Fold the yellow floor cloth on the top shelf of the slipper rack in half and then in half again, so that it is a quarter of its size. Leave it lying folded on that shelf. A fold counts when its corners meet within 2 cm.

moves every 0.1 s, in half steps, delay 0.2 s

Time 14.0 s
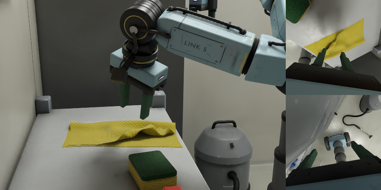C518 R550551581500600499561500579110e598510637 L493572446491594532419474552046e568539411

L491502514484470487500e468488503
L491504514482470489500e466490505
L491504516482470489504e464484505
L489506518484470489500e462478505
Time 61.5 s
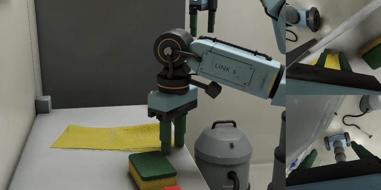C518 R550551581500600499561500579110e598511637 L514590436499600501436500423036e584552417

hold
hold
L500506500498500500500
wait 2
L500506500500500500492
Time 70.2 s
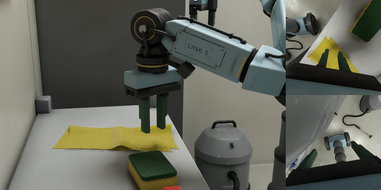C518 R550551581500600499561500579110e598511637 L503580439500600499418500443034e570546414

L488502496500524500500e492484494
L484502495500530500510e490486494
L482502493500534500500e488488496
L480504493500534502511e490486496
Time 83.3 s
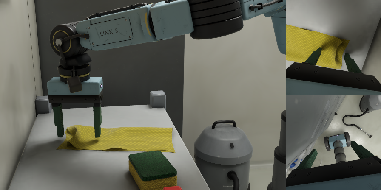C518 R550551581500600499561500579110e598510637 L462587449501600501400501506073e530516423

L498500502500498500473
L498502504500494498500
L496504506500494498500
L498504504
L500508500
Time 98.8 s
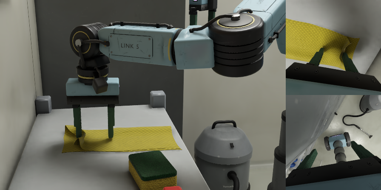C518 R550551581500600499561500579110e598510637 L471589449498600500400498493060e540531420

L502522498
hold
L502520498
hold
hold
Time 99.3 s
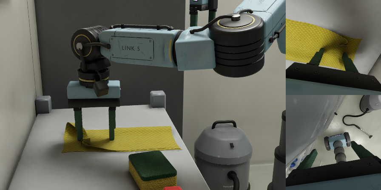C518 R551551581500600499561500579110e598510637 L471590450498600500400498493060e540532420

hold
L504518498500498500506
hold
L506518498500500498513
hold
L506518498500500500512
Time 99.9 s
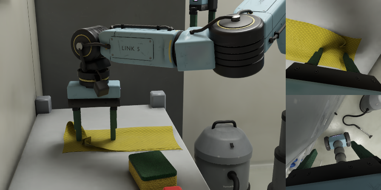C518 R550551581500600499561500579110e598510637 L471590450499600500400499493074e540532420

hold
L506518496500500500511
L508518496
hold
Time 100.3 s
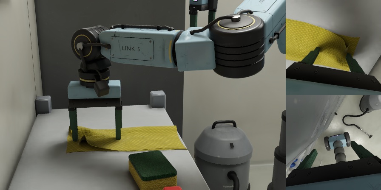C518 R550551581500600499561500579110e598510637 L472590450499600500400499493092e540532420

hold
hold
L508516498
L512514498500498498500
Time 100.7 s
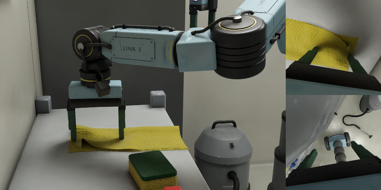C518 R550551581500600499561500579110e598510637 L472590450499600500400499493096e541532419

L518514499
L524514499
L528514499
L528514499
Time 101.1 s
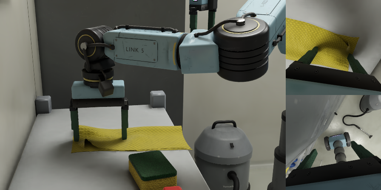C518 R550551581500600499561500579110e598510637 L475590450499600501400499492096e543534419

L522514499
L516512499
L510504498
L504492496
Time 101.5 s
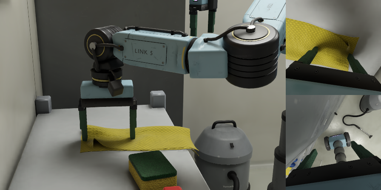C518 R550551581500600499561500579110e598510637 L479590450499600500400499492096e547536418

L496472490
L491456484
L494468488
hold
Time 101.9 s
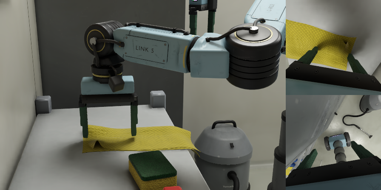C518 R550551581500600499561500579110e598510637 L478584448500600501400500492096e547536417

hold
hold
L498500496500492500496
L496498492498484500489
L494498488498476500500
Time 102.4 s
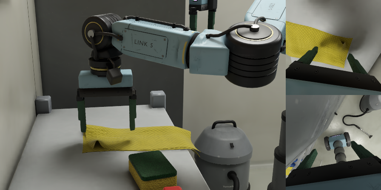C518 R550551581500600499561500579110e598510637 L478583447500600501400500492096e547535417

L493500486500470500493
L493500484500468500500e500498500
L495502484500470500494e502498498
L495504484500468500500
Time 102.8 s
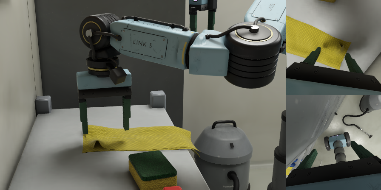C518 R550551581500600499561500579110e598510637 L477583445500600500403500475078e546536418

L495508486500470500500
L494512488498478500500
L496516492498486500500
L498510496500492500500
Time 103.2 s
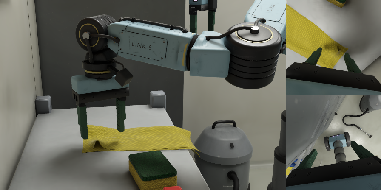C518 R550551581500600499561500579110e598510637 L476584441500600500413500451072e546536418

L500504500500498500497
hold
hold
hold
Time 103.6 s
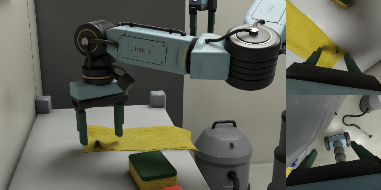C518 R550551581500600499561500579110e598510637 L475586440500600500415500447069e546537418

hold
L504506502
L506512504
L508512504
L510510504
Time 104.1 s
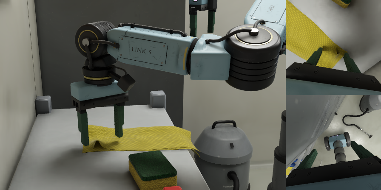C518 R550551581500600499561500579110e598510637 L476587441500600499415500447069e547537418

L510506506
L508502506
L508498504
L508498504
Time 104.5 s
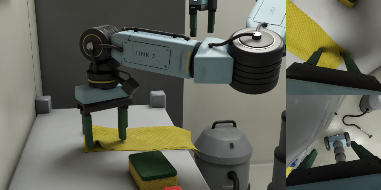C518 R550551581500600499561500579110e598510637 L478589442500600500415500447069e548539418

L508498504
L506498502
L504498502
hold
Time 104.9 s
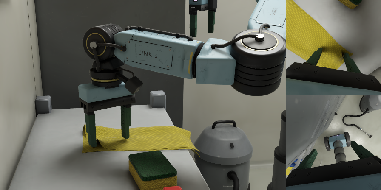C518 R550551581500600499561500579110e598510637 L479588443500600499415500447069e549539418

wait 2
L502498502
L506496504
L508494504
L508492504
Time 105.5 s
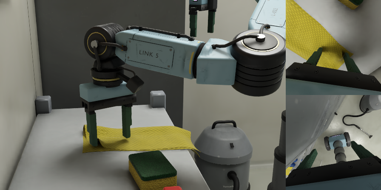C518 R550551581500600499561500579110e598510637 L480588444500600499415500447069e550540417

L508492504
L508492504
L506492504
L506492504
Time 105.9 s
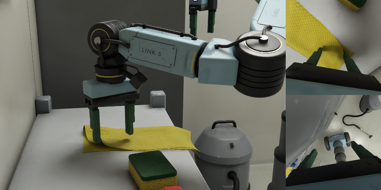C518 R550551581500600499561500579110e598510637 L482586444500600499415500447069e551540417

hold
hold
L500500500
hold
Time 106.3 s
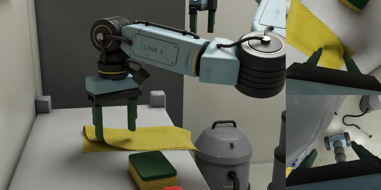C518 R550551581500600499561500579110e598510637 L483585445500600499415500447069e551540417

hold
L502494502
L504488504
L504486502
L502484500
L498484498
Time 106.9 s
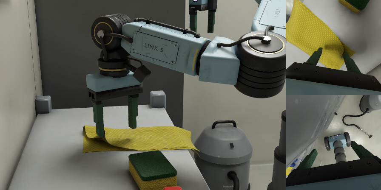C518 R550551581500600499561500579110e598510637 L484583446500600499415500447069e551540417

L492488496
L486492493
L486496493e492486498
L492498496
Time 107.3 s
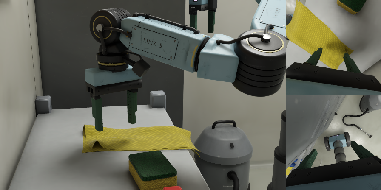C518 R550551581500600499561500579110e598510637 L483580445500600499415500447069e551539417

hold
hold
hold
L498502498500504500500
L498506498500508500500
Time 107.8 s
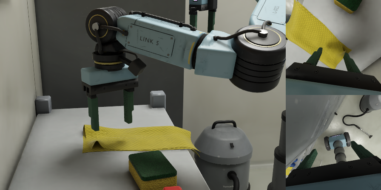C518 R550551581500600499561500579110e598510637 L481580444500600500415500447069e549537417

L498508498500512500500
L498510496500514500500
L498512496500516500500
L498514496500516500500
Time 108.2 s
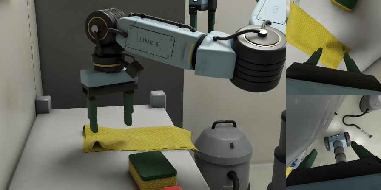C518 R550551581500600499561500579110e598510637 L481581443500600500411500455069e549537417

L498518496500516500500
L498524498500514500500
L498524498500510500500
L498520498
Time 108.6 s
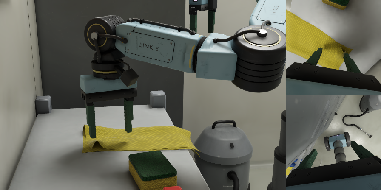C518 R550551581500600499561500579110e598510637 L480585443500600499406500466069e550538417

L500514500
L500510502
hold
hold
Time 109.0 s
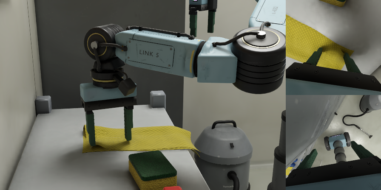C518 R550551581500600499561500579110e598510637 L480589443500600499405500467069e550538417

hold
L500492500
L498484500500504500497
L496480502500518500500
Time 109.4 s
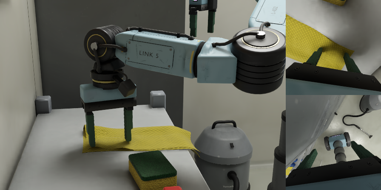C518 R550551581500600499561500579110e598510637 L480589443500600499405500467069e550538417

L496480502500532500496
L494482502502538500500
L490486502502538500497
L488490502500538500500e488480498
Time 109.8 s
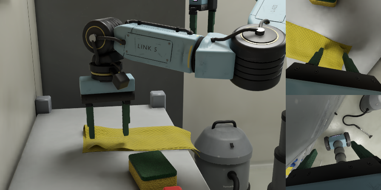C518 R550551581500600499561500579110e598510637 L479584443500600500401500487062e549536417

L486492501500538500496
L484492501500538500500
L482494501500540500496
L482498501500538500500
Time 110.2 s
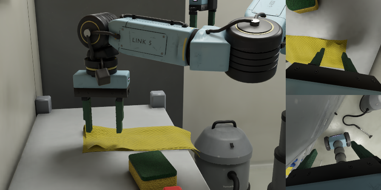C518 R550551581500600499561500579110e598511637 L476582443500600500401500513055e546533417

L480498501500538500497
L482500503500538500500
L482502503500538500496
L480504501500538500500
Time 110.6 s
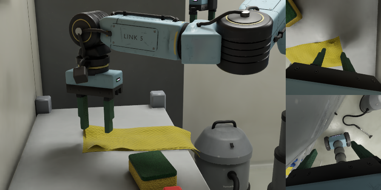C518 R550551581500600499561500579110e598510637 L472581444500600500411500545048e542529418

L480504501500540500500e484478505
L484508503500540500500e488478504
L486510501500538500500
L488512502500538500500
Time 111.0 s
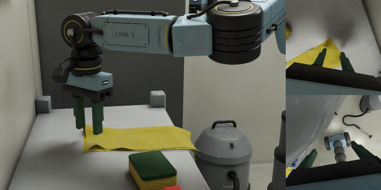C518 R550551581500600499561500579110e598510637 L468583444500600500428500569044e538525419

L490514502500538500497
L492516502502540500500
L496516500502538500500
L498512500500532500500
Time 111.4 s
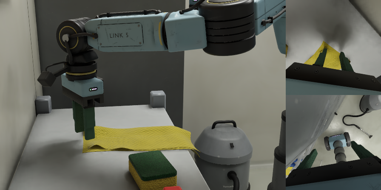C518 R550551581500600499561500579110e598510637 L465586445500600500452500588041e535522420

L500508500500524500500
L500504500500512500500
L500500500
hold
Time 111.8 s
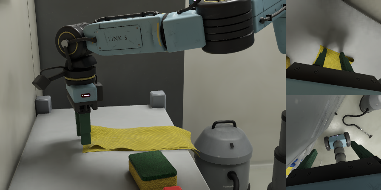C518 R550551581500600499561500579110e598510637 L465588445500600500468500595041e535522420

hold
L500502500
L498508500498504500500
L498516500498506500500
L498516498
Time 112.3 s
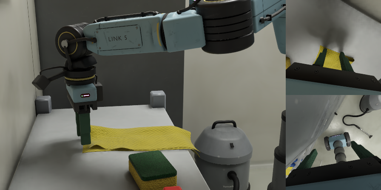C518 R550551581500600499561500579110e598510637 L465588445500600500469500595041e535521421

L500512498
L502512498
hold
hold
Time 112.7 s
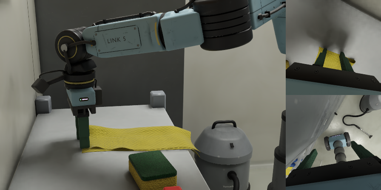C518 R550551581500600499561500579110e598510637 L464590445500600499471501596041e534521421

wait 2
L500510498498500500504
L496510498498500500507
L494508498
L496506498498498500504
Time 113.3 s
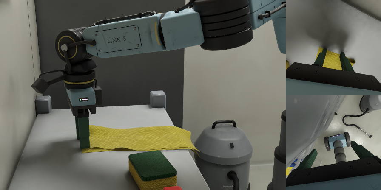C518 R550551581500600499561500579110e598510637 L464590445500600499471501596048e534521421

L496504496
L494504498
L496502498500500500500
hold
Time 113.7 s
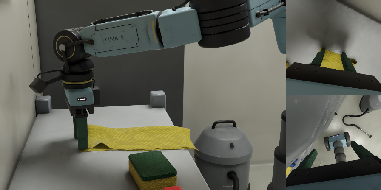C518 R550551581500600499561500579110e598510637 L463590445500600499471501596052e533520422

hold
hold
L500496500498500498500
L500490500498500498493
L498490502
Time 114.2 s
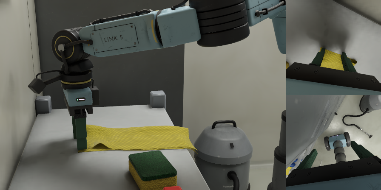C518 R550551581500600499561500579110e598510637 L463590444500600499471501596052e532519422

L498494504500500500490
L498498506
L498502504
L498504502
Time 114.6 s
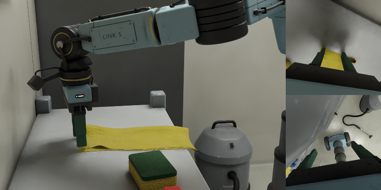C518 R550551581500600499561500579110e598510637 L463588445501600498471502596052e532518422

L498504500
L500502500
hold
hold
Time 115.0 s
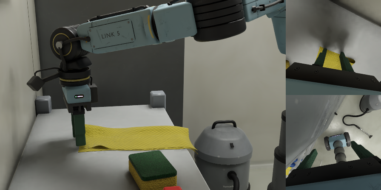C518 R550551581500600499561500579110e598510637 L462589445501600498471502596042e531517423

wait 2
L500504500
L500510500
L500514500
L500512500
L502514498
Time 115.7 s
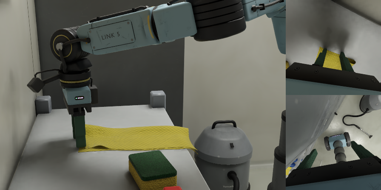C518 R550551581500600499561500579110e598510637 L462590445501600499471502596042e531517423

hold
L502512498
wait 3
L502510496498498500503
L502510494500498500507
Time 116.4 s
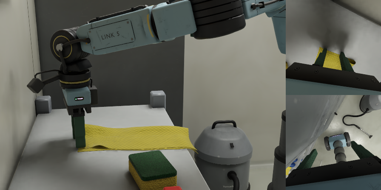C518 R550551581500600499561500579110e598510637 L462590446500600499471501596042e530516423

L502512492
L504510492498500498503
L504510490
L502510492498500500500
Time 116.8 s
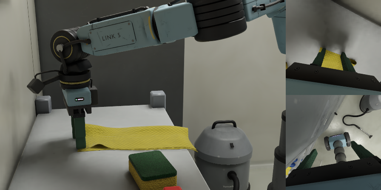C518 R550551581500600499561500579110e598510637 L462590445500600500470500596049e531517423

hold
L504510494
hold
hold
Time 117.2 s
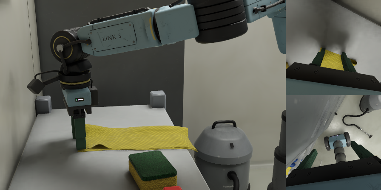C518 R550551581500600499561500579110e598510637 L462590445500600500471500596052e532518422

L502512496
L502512494500500500504
hold
L504512492498500498505
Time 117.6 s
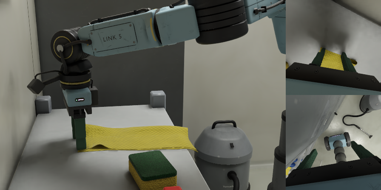C518 R550551581500600499561500579110e598510637 L462590444500600500471500596052e532519422

L504512490498500498500
L504512490
hold
hold
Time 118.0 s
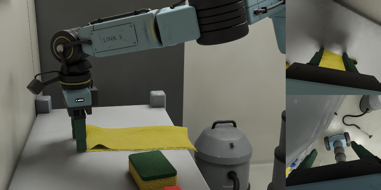C518 R550551581500600499561500579110e598510637 L463590444500600500471500596060e532519422

hold
L502492494
L502474496498496500500
L506468502500490502500
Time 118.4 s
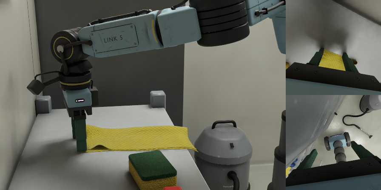C518 R550551581500600499561500579110e598510637 L463589443501600500471500596060e533520422

L514474505500482502500
L524482503502474500500
L530486503502470502500
L532490503502468502500
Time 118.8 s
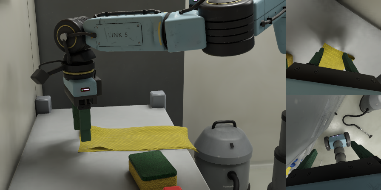C518 R550551581500600499561500579110e598510637 L465584444499600500461500592060e536523420

L534492505504466502500
L534496505504466502500
L534496503502466504500
L534496503502466504500
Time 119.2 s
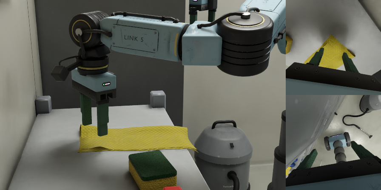C518 R550551581500600499561500579110e598510637 L473582445497600503437496577060e545533417

L536498505504466504500e536522491
L536500505504468504500
L536500505504468504500
L536500505504468504500
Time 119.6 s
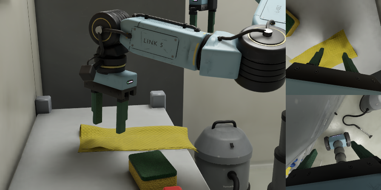C518 R550551581500600499561500579110e598510637 L481581445493600503419492558060e553538415

L536500505504466504500
L536500505502466504500
L536502505502468504500
L534502503504470504500
